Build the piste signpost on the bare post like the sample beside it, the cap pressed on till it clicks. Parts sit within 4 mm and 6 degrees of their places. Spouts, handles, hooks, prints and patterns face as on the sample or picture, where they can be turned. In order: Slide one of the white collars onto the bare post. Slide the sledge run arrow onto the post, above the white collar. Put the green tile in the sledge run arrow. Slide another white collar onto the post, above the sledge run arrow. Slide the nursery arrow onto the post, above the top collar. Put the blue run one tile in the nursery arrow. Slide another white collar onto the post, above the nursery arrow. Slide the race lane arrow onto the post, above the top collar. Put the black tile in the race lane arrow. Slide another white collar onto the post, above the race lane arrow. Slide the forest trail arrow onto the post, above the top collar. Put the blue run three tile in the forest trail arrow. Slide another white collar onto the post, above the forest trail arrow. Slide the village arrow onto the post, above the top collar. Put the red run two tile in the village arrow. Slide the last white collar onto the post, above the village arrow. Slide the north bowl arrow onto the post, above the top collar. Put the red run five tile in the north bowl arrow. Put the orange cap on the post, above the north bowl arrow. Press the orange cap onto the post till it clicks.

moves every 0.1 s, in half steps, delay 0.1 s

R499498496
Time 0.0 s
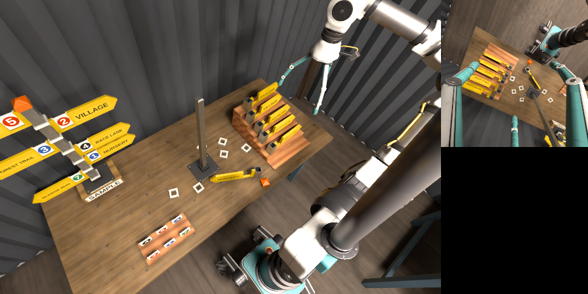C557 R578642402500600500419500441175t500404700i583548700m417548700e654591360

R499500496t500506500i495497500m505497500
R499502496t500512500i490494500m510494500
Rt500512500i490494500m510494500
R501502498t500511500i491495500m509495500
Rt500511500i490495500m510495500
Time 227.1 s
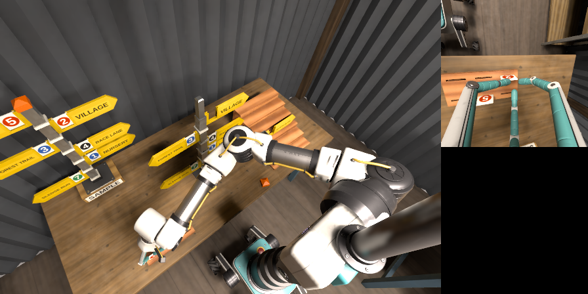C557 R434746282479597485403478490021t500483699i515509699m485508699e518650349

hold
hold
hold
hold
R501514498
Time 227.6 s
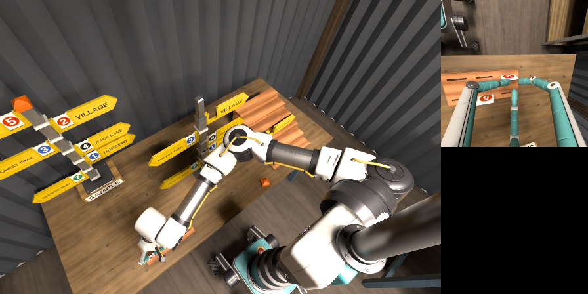C557 R434746282479597485403478490021t500483699i515509699m485508699e518650350

R501530498e506534493
R501550498502498501500e510558486
R502560499
R502560501
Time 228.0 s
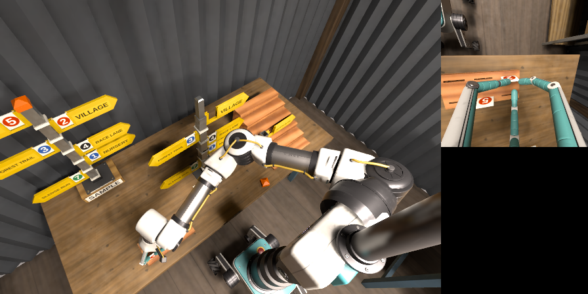C557 R434752282480597485403478489021t500483699i515509699m485508699e519657348

R502556501t500502500i498499500m502499500e511552484
R501546498t500504500i496497500m504498500
R501538498
R501524498t500504500i496497500m504498500
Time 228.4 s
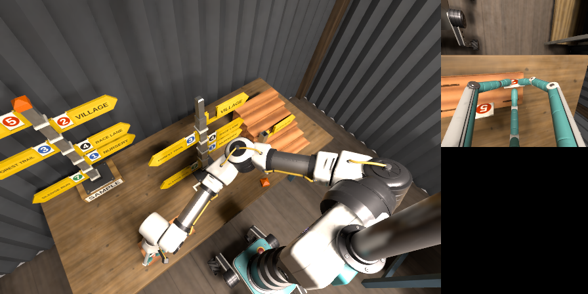C557 R434760282480597485403478489014t500487699i512507699m488507699e520664346

Rt500504500i496498500m504498500
Rt500504500i496498500m504498500
Rt500504500i496498500m504497500
Rt500504500i496498500m500499500
Rt500504500i500501500
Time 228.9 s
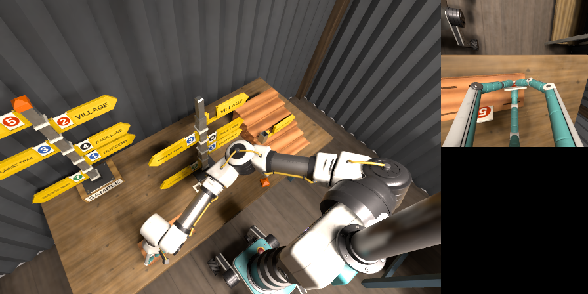C557 R434762282479597485403478489005t500491699i508504700m491505700e520665345

Rt500505500i501501500m500500499
Rt500502500i499500500m502499499
Rt500504498i492495497m508495497
Rt500508496i486492494m514491494
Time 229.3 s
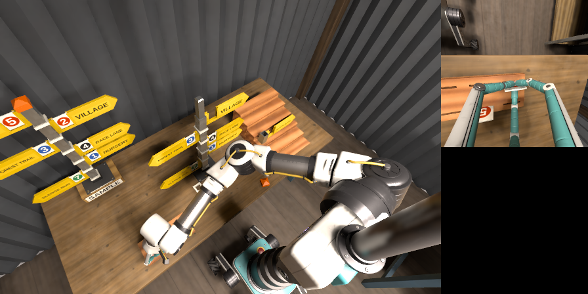C557 R434762282479597485403478489004t500494700i507504700m490506700e520665345

Rt500511495i484491493m517490493
hold
hold
R502482499
R502466501
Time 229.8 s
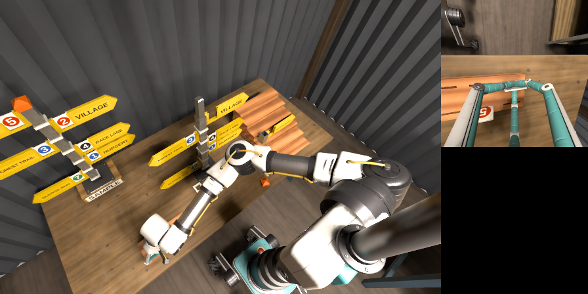C557 R434762282479597485403478489000t500495699i504502699m492505699e520665345

R503444503
R506432510
R517420530498500501500m516490493
R532414555e529452581
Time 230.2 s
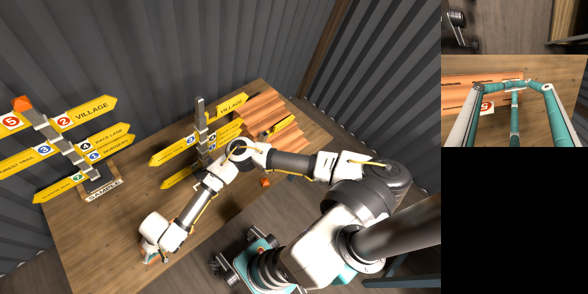C557 R435754283479597485403477489000t500495699i505502699m492505699e521660349

R549410578e546446602
R561408592498500501500e560444612
R570410597497500503500e572446614
R574412598
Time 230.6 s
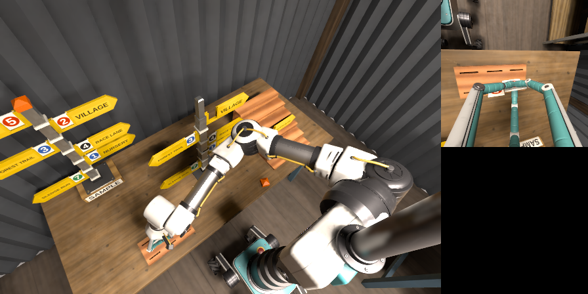C557 R442741295478596484403476489000t500495699i505502699m492505699e529652366

R578414599498500501500
R578414599498500501500
R581414597498500501500
R581414597498500501500e605444586
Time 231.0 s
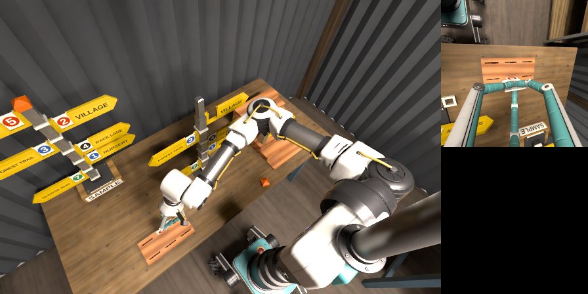C557 R453727310476596482404474490000t500495699i505502699m492505699e543645382

R581414596498498501500
R579414595498498501500
R577414594
R577412596498500501500
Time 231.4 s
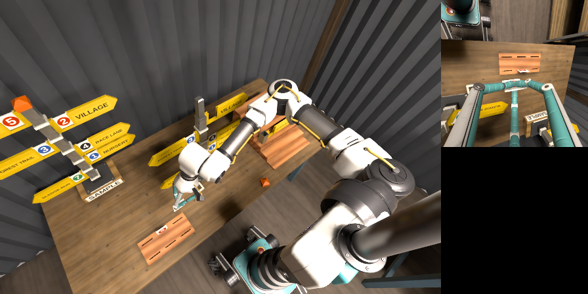C557 R466714326475595481404472490000t500495699i505502699m492505699e561636394

R575412596
R575412596498500501500e622448540
R573410595e618448531
R570410597499500502500e616448522
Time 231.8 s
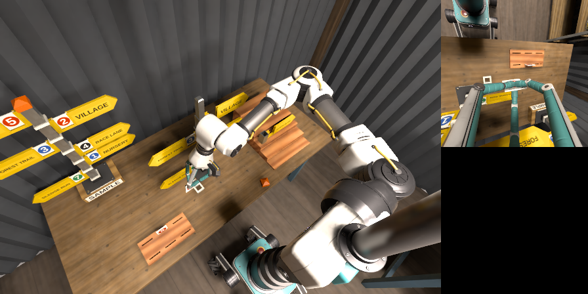C557 R478701341473594480405471490000t500495699i505502699m492505699e579628401

R567408596499500502500
R564408597499500502500
R562406598498500501500
R557404601498500501500
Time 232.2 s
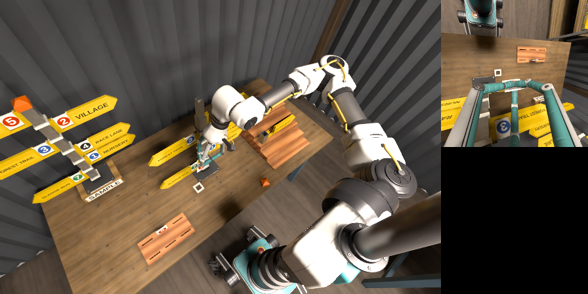C557 R488687357472594479405469491000t500495699i505502699m492505699e597622403

R552402602
R546400602499500502500
R539400605
R530398606499500502500
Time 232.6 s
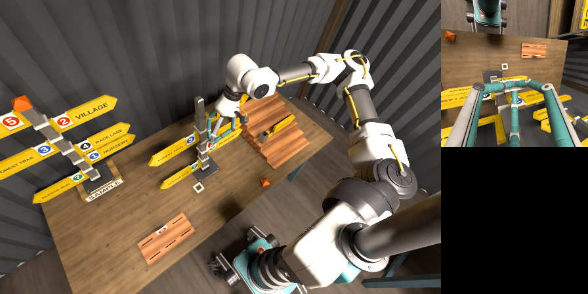C557 R496672373471593478406468491000t500495699i505502699m492505699e608617402

R518402607e516470494
R504404605498500501500e497470495
R489420592e478470496
R478436579499500502500
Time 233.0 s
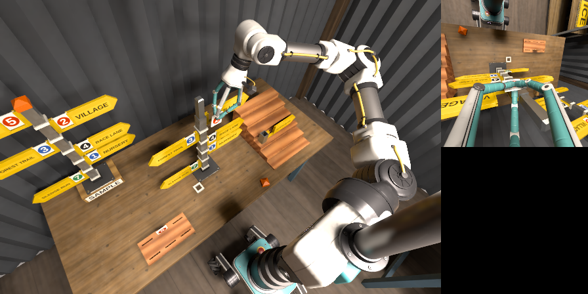C557 R499657390470592477406467492000t500495699i505502699m492505699e609612401

R476464556
R480486536
R487498517
hold
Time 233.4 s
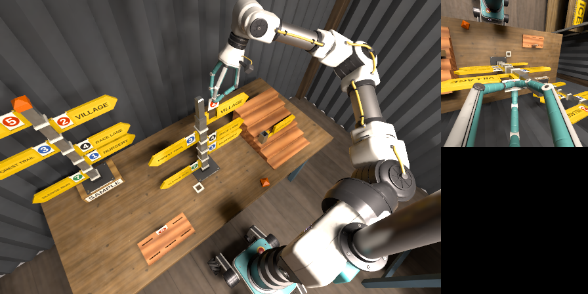C557 R496651400469592476406466491000t500495699i505502699m492505699e604611401

hold
R499498498
hold
hold
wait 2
